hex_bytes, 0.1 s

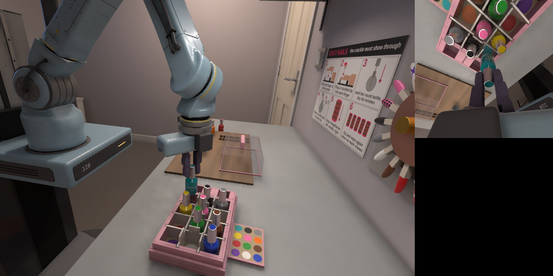R -16 226 394, 2 100 -1, -82 1 -57, 14. Base. Camera 342, 2 36 93, 100 -6 0

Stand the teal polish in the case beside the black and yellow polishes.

8027FD883800800800FED800800800
